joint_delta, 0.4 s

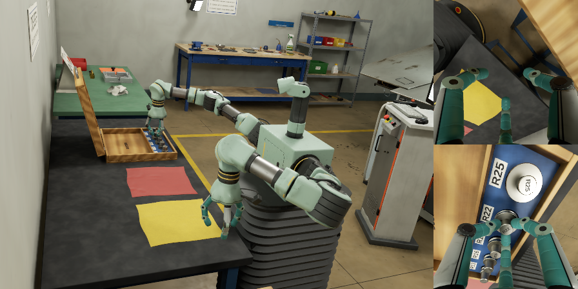R joints 125 74 -124 55 -121 116 -50, 401 -691 55, 0 0 -100, -99 17 0, 20, tips 0 -18 145, 17 9 146, -14 8 146. L joints 118 58 -95 109 -117 129 83, 423 315 145, 0 0 -100, 23 97 1, 68, tips 0 43 147, 36 -21 146, -36 -21 147. Torso joints 247. Base. Camera 823 1177 761, -35 -86 -36, -93 34 10

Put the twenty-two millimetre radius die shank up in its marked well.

R576508510647436597667520t500487500i511507501m487508500 L383361559489481436762512t500505500i506497500m494497500 B500500500
